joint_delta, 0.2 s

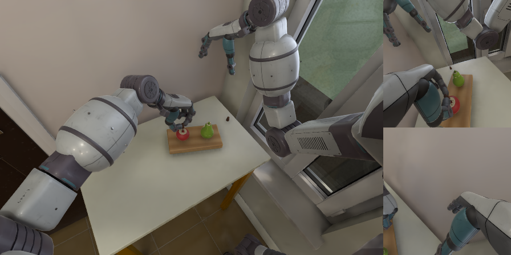R joints 42 20 15 130 25 -115 2, 593 -360 278, 0 0 -100, 100 0 0, 119, tips 21 -14 152, 30 130 154, 6 130 155. L joints 82 24 -79 100 86 -61 -20, 554 -149 108, -20 0 -98, 0 100 0, 0, tips 24 -42 133, 28 -69 136, 9 -56 79. Torso joints 489. Camera 229 197 723, 38 -47 -79, -72 -69 6

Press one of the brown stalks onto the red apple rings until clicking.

L499498499498499501500499t501491496i501509495m500501501
